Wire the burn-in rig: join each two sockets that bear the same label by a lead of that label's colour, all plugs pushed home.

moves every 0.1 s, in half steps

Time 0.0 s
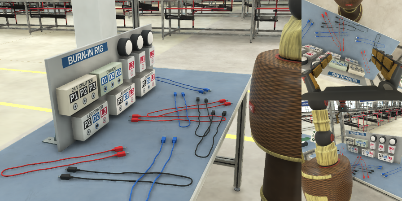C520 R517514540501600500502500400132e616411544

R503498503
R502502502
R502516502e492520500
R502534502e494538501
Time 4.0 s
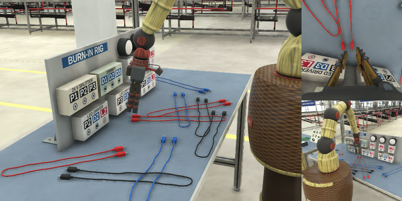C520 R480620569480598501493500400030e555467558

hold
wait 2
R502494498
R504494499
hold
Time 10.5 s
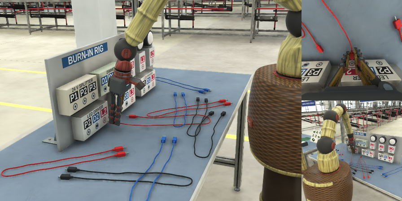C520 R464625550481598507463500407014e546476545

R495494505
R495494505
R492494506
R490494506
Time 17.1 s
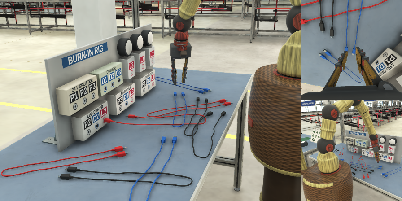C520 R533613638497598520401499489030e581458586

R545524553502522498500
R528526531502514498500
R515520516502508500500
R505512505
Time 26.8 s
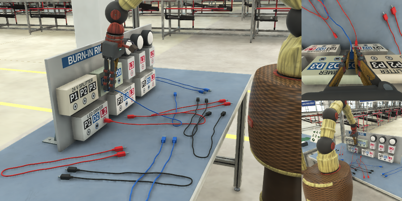C520 R460594558485599506464500407014e555462550

hold
hold
hold
hold
R504496501500500500516
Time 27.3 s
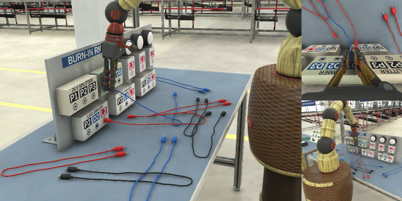C520 R460594558485599506464500407014e556462550

R502498500500500502500
hold
hold
hold
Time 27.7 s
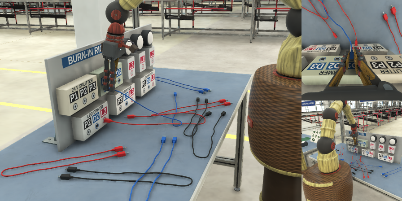C520 R460594558484599506464500407015e556462550

R502498500
hold
hold
hold
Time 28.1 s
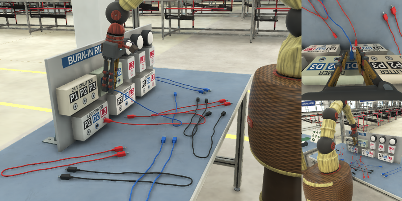C520 R460594558484599506464500407030e556462550

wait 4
R504496501
R508492500
R515480499
R529470509
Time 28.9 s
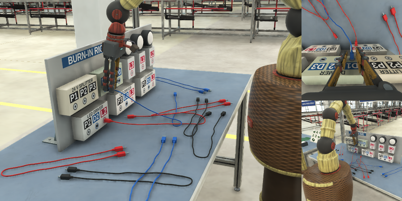C520 R461593558484599506464500407030e557460549

R550468526500504500500
R569478546500506500500
R583498568500506500500
R586514581500506500500
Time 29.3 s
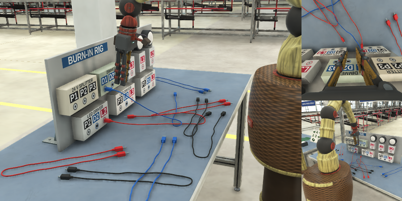C520 R474589566483598507461500408030e566453553

R587526585500508500500
R583526584500508500500
R585528585500508498500
R583526586502514498500
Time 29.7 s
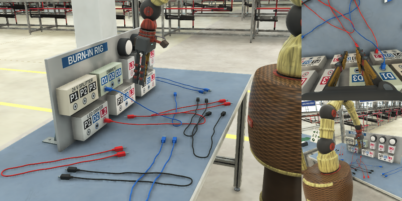C520 R491595584484598507456499410030e573450561

R580526590502520500500
R573526592502530500500
R568528597502542500500
R561528602502554500500
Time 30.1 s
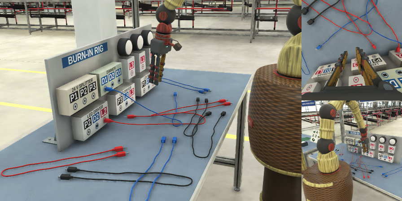C520 R506601603485598511439499421030e578451570

R557528603502564500500
R552526606502570500500
R550526606502574500500
R550528604504572501500
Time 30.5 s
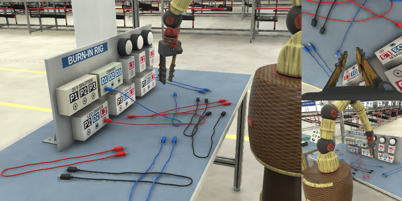C520 R517607624491598516410499457030e578456580

R545526598504568501500
R540528585504560499500
R532530567504548499500
R522530546504534499500
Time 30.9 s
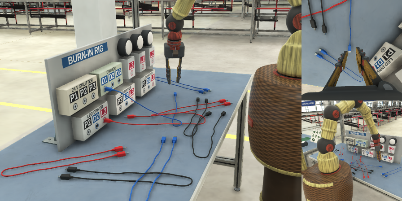C520 R525614642499598519400499498030e577462589

R513524525502520500500
R506516510
R502508502502502500500
hold
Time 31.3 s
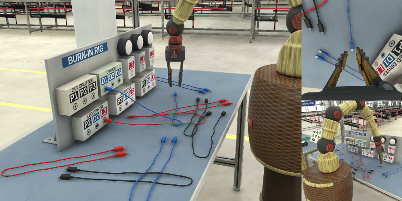C520 R527619645501598520400499507030e576466592

hold
hold
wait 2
R501496496
R501496494
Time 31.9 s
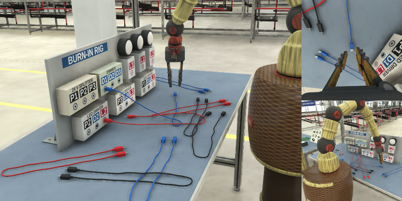C520 R527619645501598521400499507030e576466592

hold
hold
hold
R502508490
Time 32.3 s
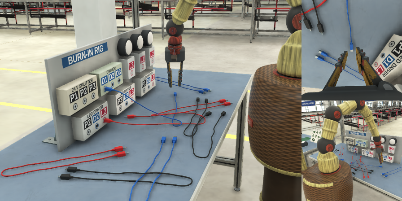C520 R527619645501598521400499507030e576466592

R500522480
R501536476
R500538480
R501536488
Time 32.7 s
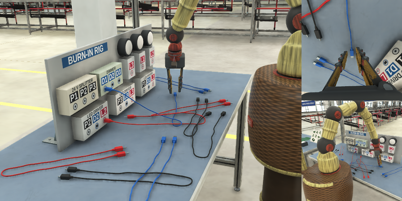C520 R527627641501598521400500507030e573470592

R501528494
R502518498
R502510498
hold
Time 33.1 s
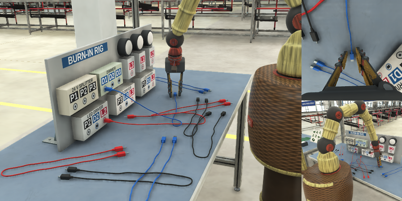C520 R527631641501598521400499507030e571474593

hold
hold
R500498498500500498470
hold
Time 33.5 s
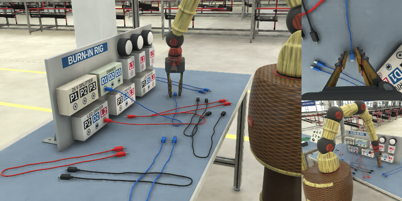C520 R527631641501598521400500507030e571474593

hold
hold
hold
hold
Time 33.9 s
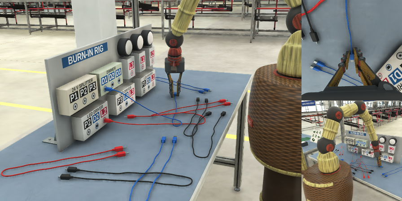C520 R527631641502598521400500507015e571474593

hold
R502496498
hold
hold
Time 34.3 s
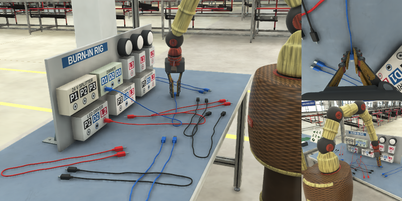C520 R527631641502598521400500507014e571474593

hold
hold
R500474500502490502500
R498452502502478500500
R493444505500464500500
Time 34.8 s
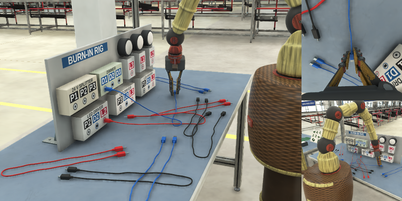C520 R526627641499598521400499500014e573471592

R490458506500452498500
R483474511500442500500
R480484514500436500500
R478492516500434500500
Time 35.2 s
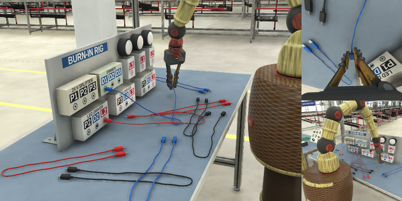C520 R523621643492598520407500462014e575466593

R480498514500434500500
R478500514500434500500
R478500516500434500500
R474502515502438500500
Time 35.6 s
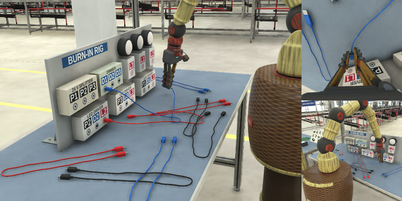C520 R518621647484598513434500425014e574467598

R474504515502444500500
R475506513502458500500
R475506511500470500500
R477504509500484500500
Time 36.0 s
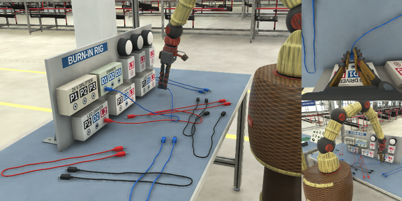C520 R512623650481598508460500408014e573471602

R480498508
R482496506502498502500
R487496503
R491496502
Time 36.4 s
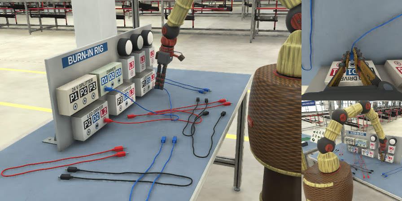C520 R508624651480598508463500407014e571473603

R495494503
R498496502
hold
R500496498
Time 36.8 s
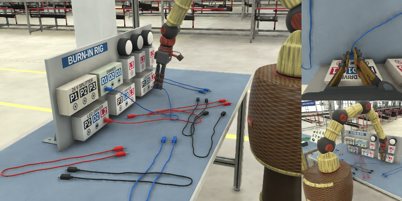C520 R507624652480598508463500407014e570474603

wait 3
R500498500
R496498499500500498500
R492498498
R490498498
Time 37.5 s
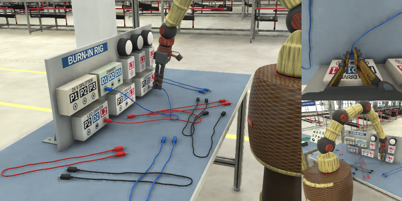C520 R506624652481598508463500407014e569474603

R492496500500500500500
R491494504
R491494504
R491496502
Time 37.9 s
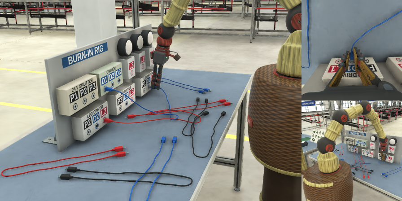C520 R504624653481598508463500407014e568475603

R491498502
R489498504
R487498505
R487498505
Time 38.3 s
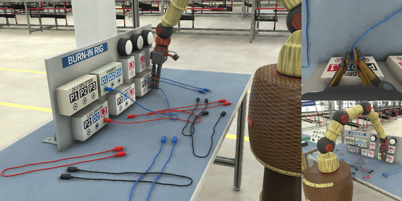C520 R502624653482598507463500407014e567476603

R484498507
R480496508
R477496509
R480496508
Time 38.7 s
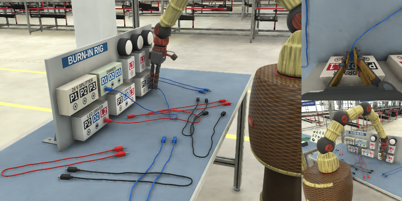C520 R501624654483598507463500407014e566478604

R475496509
R471496512
R469494511
R471494512
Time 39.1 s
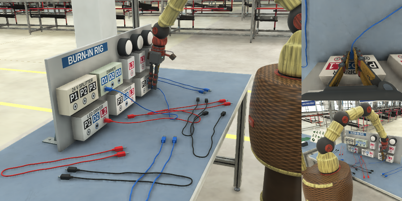C520 R500624654484599506463500407014e565479604

R500496498503500505500
hold
hold
hold
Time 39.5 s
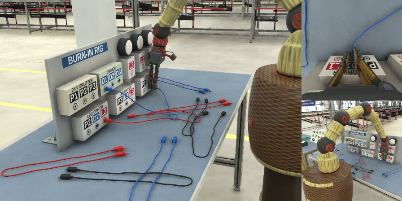C520 R500625654483598507463500407014e566478604

hold
R498494500
R503494497500500500500
hold
hold
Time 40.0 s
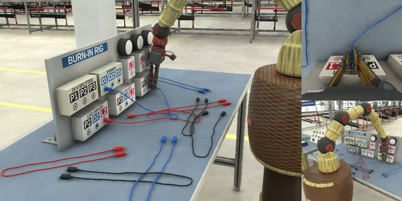C520 R500624654484598507463500407014e566478604

hold
R504494499500500502516
R502494498501500504500
hold
